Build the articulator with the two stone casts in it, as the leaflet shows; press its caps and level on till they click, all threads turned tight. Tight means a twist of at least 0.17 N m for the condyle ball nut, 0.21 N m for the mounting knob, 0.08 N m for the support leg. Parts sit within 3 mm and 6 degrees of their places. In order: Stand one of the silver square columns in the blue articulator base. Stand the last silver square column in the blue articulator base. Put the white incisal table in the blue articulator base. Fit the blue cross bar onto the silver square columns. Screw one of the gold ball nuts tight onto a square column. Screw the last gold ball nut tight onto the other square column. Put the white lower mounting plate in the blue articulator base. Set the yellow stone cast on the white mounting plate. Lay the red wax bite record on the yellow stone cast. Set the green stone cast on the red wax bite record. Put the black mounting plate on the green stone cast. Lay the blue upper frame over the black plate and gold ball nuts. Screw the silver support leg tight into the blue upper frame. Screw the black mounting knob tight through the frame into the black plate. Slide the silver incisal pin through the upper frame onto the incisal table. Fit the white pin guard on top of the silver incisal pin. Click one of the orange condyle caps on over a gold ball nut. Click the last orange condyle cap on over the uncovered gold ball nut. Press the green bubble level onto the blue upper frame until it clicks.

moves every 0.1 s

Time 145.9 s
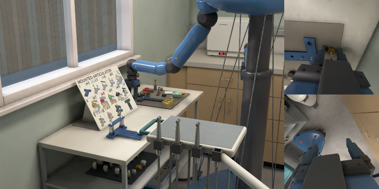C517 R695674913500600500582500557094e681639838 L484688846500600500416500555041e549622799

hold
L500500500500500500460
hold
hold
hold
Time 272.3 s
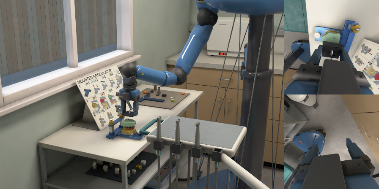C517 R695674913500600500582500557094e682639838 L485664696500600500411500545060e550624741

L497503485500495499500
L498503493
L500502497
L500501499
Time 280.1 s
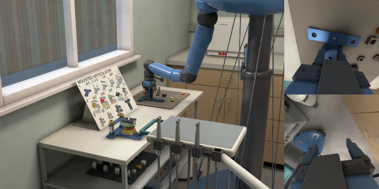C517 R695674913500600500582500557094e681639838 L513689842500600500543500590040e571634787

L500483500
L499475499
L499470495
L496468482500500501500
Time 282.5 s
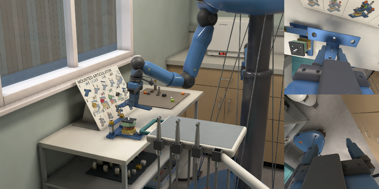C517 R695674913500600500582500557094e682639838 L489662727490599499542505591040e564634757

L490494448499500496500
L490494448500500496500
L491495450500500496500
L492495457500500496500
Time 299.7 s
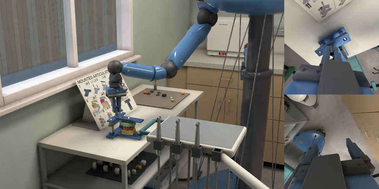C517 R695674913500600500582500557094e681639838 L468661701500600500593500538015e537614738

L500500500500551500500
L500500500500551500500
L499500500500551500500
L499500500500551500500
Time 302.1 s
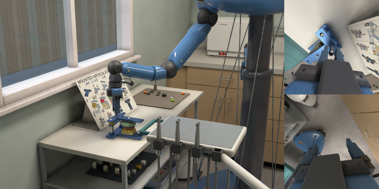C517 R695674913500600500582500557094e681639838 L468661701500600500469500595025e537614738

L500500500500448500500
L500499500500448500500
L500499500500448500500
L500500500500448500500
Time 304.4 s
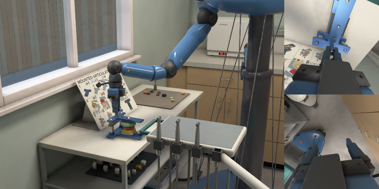C517 R695674913500600500582500557094e681639838 L468661701500600500462500407015e537614738

L500500500500545500500
L500500500500551500500
L500500500500552500500
L500500499500552500500
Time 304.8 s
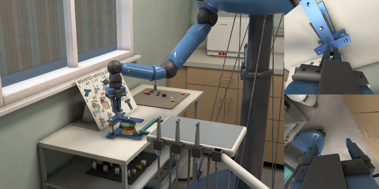C517 R695674913500600500582500557094e681639838 L468661701501600500407500462015e537614738

L500500499500552500500
L500500500500552500500
L500500500501552500500
L500500500501552500500
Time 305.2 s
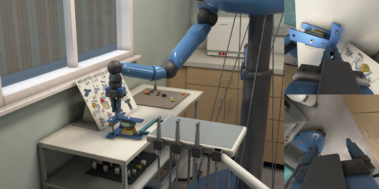C517 R695674913500600500582500557094e681639838 L468661701500600500405500531015e537614738

L500500500500552500500
L500500500500552500500
L500500500501552500500
L500500500501552500500
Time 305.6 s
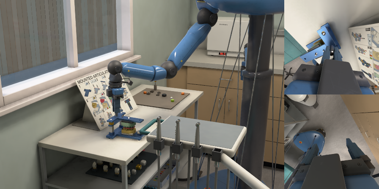C517 R695674913500600500582500557094e681639838 L468661701500600500466500594015e537614738

L500500500500552500500
L500500500500552500500
L500500500500552500500
L500500500500552500500
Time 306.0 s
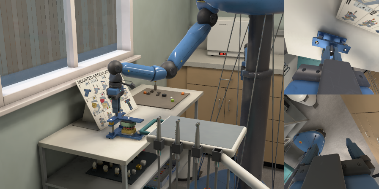C517 R695674913500600500582500557094e681639838 L468661701500600500535500594015e537614738

L500500500500552500500
L500500500500552500500
L500500500500552500500
L500500500500552500500
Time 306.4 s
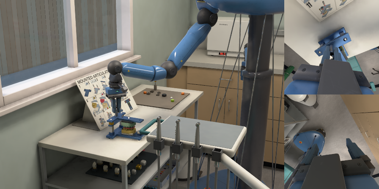C517 R695674913500600500582500557094e681639838 L468661701500600500595500530015e537614738

L500500500500552500500
L500500500500552500500
L500500500500552500500
L500500501500552500500
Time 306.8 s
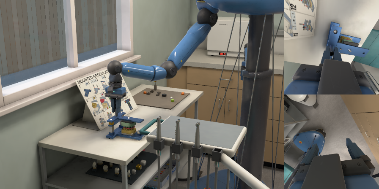C517 R695674913500600500582500557094e681639838 L468661701500600500588500452015e537614738

L500500500500548500510
L501500500500530500500
hold
hold
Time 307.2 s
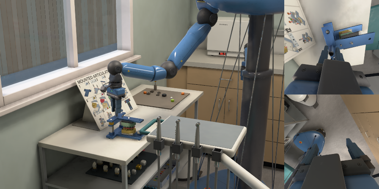C517 R695674913500600500582500557094e681639838 L468661701500600500565500424025e537614738

L500500500500500500500
hold
L500499500500496500500
L500499500500477500500
L500500500500458500500
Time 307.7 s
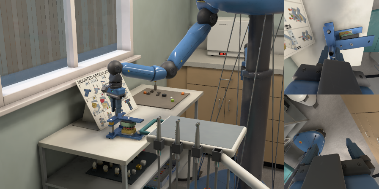C517 R695674913500600500582500557094e681639838 L468661701500600500576500435025e537614738

L500500500500450500500
L500500500500448500500
L500499500500448500500
L500499500500448500500
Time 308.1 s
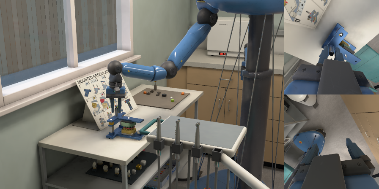C517 R695674913500600500582500557094e681639838 L468661701500600500600500508025e537614738

L500500500500448500500
L500500500500448500500
L500500500500448499500
L500500500500448499500
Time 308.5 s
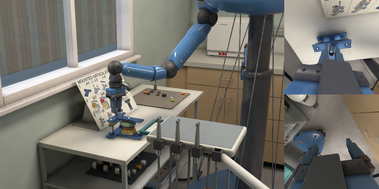C517 R695674913500600500582500557094e681639838 L468661701500600500564500577025e537614738

L500499500500448500500
L500499500500448500500
L500500500500448500500
L500500500500448500500
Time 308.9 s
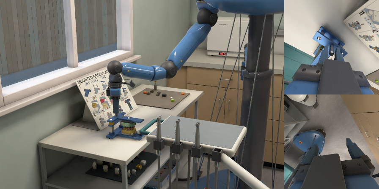C517 R695674913500600500582500557094e681639838 L468661701500600500498500600025e537614738

L501500500500448500500
L501499500500448500500
L500500500500448500500
L500500500500448500500
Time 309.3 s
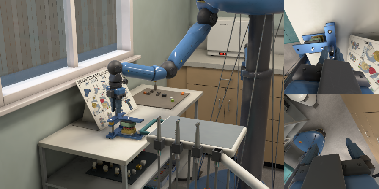C517 R695674913500600500582500557094e681639838 L468661701500600500420500560025e537614738

L500499500500448500500
L500499500500448500500
L500500500500448500500
L500500500500448500500
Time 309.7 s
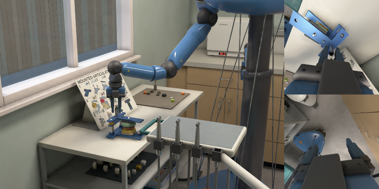C517 R695674913500600500582500557094e681639838 L468661701500600500401500484025e537614738

L500500500500448500500
L500500500500449500500
L500499500500449500500
L500499500500452500500
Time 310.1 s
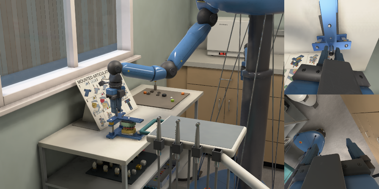C517 R695674913500600500582500557094e681639838 L468661701500600500443500418025e537614738

L500500500500470500500
L500500500500490500500
hold
L500499500500500500475
hold
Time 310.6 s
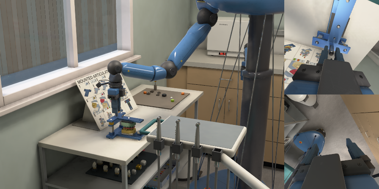C517 R695674913500600500582500557094e681639838 L468661701500600500467500406025e537614738

hold
hold
hold
hold
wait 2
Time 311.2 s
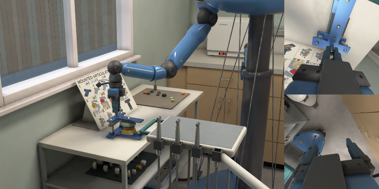C517 R695674913500600500582500557094e681639838 L468661701500600500467500406015e537614738

L500501500500523500500
L500501500500545500500
L500501500500551500500
L500501499500552500500
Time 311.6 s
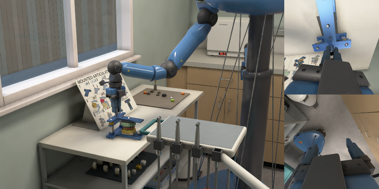C517 R695674913500600500582500557094e681638838 L468661701500600500423500436015e537614738

L500501499500552500500
L500501500500552500500
L500501500500552500500
L500501500500552500500
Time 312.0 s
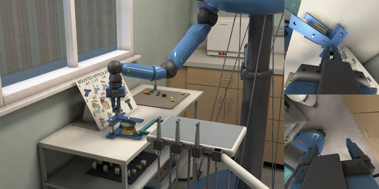C517 R695674913500600500582500557094e681639838 L468661701500600500401500512015e537614738

L500501500500552500500
L500501500500552500500
L500501500500552500500
L500501500500552500500
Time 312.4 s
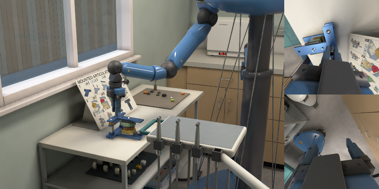C517 R695674913500600500582500557094e681639838 L468661701500600500440500580015e537614738

L500501500500552500500
L500501500500552500500
L500501500500552500500
L500501500500552500500
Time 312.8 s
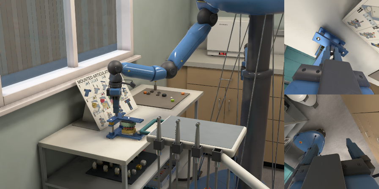C517 R695674913500600500582500557094e681639838 L468661701500600500506500600015e537614738

L500501500500552500500
L500501500500552500500
L500501500500552500500
L500501500500552499500
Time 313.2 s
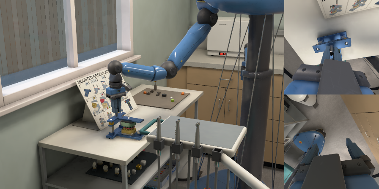C517 R695674913500600500582500557094e681639838 L468661701500600500582500557015e537614738

L500501500500552499500
L500501500500552500500
L500501500501552500500
L500501500500552500500
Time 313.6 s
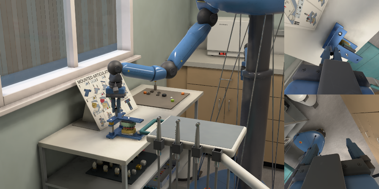C517 R695674913500600500582500557094e681639838 L468661701500600500598500480015e537614738

L500501500500552500500
L500501500500548500510
L500501500500530500500
hold
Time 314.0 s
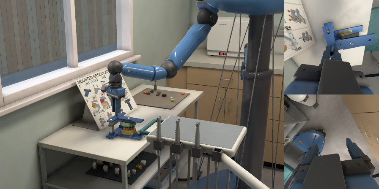C517 R695674913500600500582500557094e681639838 L468661701500600500568500426015e537614738

hold
L500500500500496500500
L500499500500478500500
L500499500500458500500
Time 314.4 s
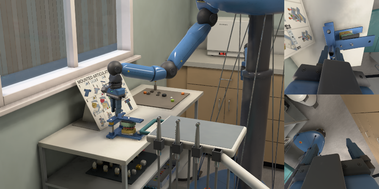C517 R695674913500600500582500557094e681639838 L468662701500600500575500434025e537614738

L500499500500449500500
L500500500500448500500
L500500500500448500500
L500500500500448500500
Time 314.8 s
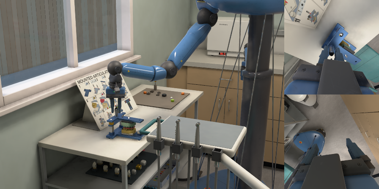C517 R695674913500600500582500557094e681639838 L468661701500600500600500508025e537614738

L500499500500448500500
L501499500500448500500
L501500500500448500500
L500500500500448499500
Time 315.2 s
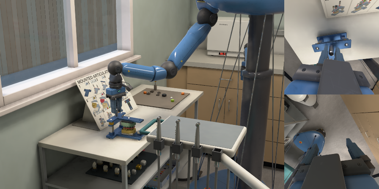C517 R695674913500600500582500557094e681639838 L468661701500600500563500577025e537615738

L500500500500448499500
L500499500500448500500
L500500500500448500500
L500500500500448500500
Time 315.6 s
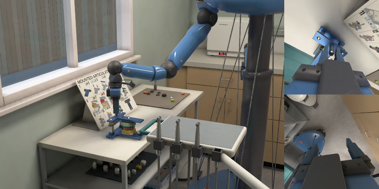C517 R695674913500600500582500557094e681639838 L468661701500600500488500599025e537614738

L500499500500448500500
L500499500500449500500
L500500500500449500500
L500500500500448500500
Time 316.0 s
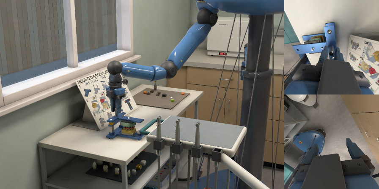C517 R695674913500600500582500557094e681639838 L468661701500600500427500568025e537614738

L500500500500448500500
L500500500500448500500
L500499500500448500500
L500499500499448500500
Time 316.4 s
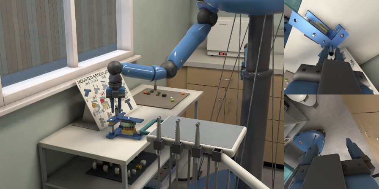C517 R695674913500600500582500557094e681639838 L468661701500600500401500484025e537614738

L500500500499448500500
L501500500500448500500
L501500500500448500500
L500500500500452500500
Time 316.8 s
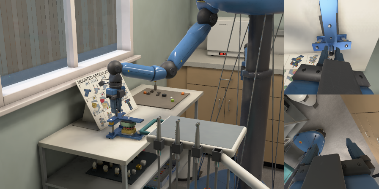C517 R695674913500600500582500557094e681639838 L468661701500600500443500418025e537614738

L500500500500470500500
hold
hold
L500499500500500500475
hold
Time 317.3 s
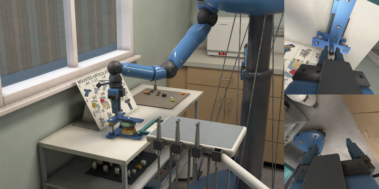C517 R695674913500600500582500557094e681639838 L468661701500600500467500406025e537614738

hold
L500500500
hold
hold
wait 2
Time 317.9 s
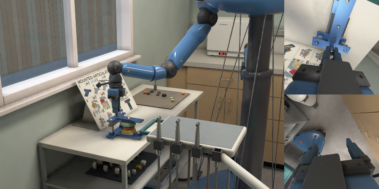C517 R695674913500600500582500557094e681639838 L468661701500600500467500406015e537614738

L500501500500522500500
L500501500500543500500
L500501500500549500500
L500501500500550500500
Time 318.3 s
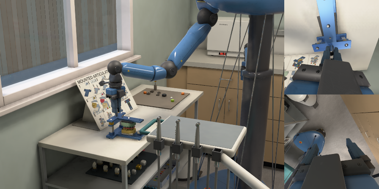C517 R695674913500600500582500557094e681639838 L468661701500600500431500428015e537614738

L500501500501550500500
L500501500501550500500
L500501500500550500500
L500501500500550500500
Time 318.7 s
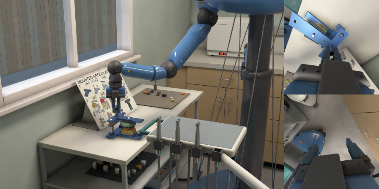C517 R695674913500600500582500557094e681639838 L468661701500600500400500506015e537614738

L500501500501550500500
L500501500501550500500
L500501500500550500500
L500501500500550500500
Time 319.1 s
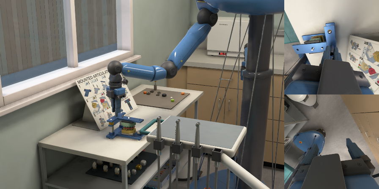C517 R695674913500600500582500557094e681639838 L468661701500600500433500574015e537614738

L500501500500550500500
L500501500500550500500
L500501500500550500500
L500501500500550499500
